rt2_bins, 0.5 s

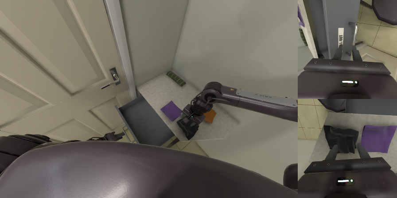R 385 -199 878, 0 0 -100, 62 79 0, 62. L 251 227 745, 52 -52 -68, -48 48 -73, 30. Base. Head 9 57. Camera 122 11 1487, 53 8 -84, 15 -99 0

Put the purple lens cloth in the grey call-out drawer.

0 154 149 125 128 129 126 111 134 109 192 124 125 128 172 128 128 128 128 128
